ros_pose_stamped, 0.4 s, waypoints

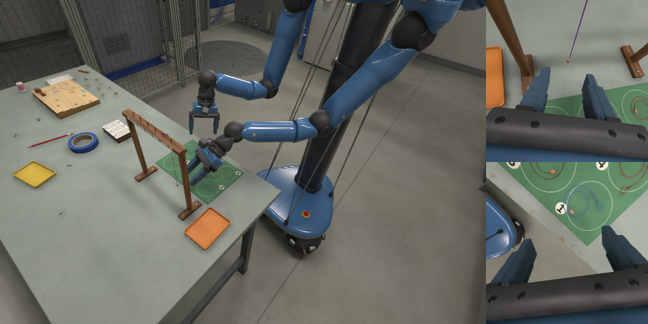R 496 -272 80, 20 7 -98, 88 -45 15, 94. L 690 -82 90, 78 -14 -60, -18 -98 0, 47. Camera 975 448 771, -50 -49 -71, -74 67 7
right_pose: {position: {x: 0.4958, y: -0.2721, z: 0.0801}, orientation: {x: 0.845, y: 0.525, z: 0.102, w: 0.023}}
right_gripper: {position: 0.0940}
left_pose: {position: {x: 0.6904, y: -0.0817, z: 0.0901}, orientation: {x: 0.892, y: -0.081, z: 0.443, w: 0.038}}
left_gripper: {position: 0.0470}

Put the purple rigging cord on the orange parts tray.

left_pose: {position: {x: 0.6938, y: -0.0820, z: 0.0894}, orientation: {x: 0.892, y: -0.080, z: 0.444, w: 0.038}}
left_gripper: {position: 0.0440}
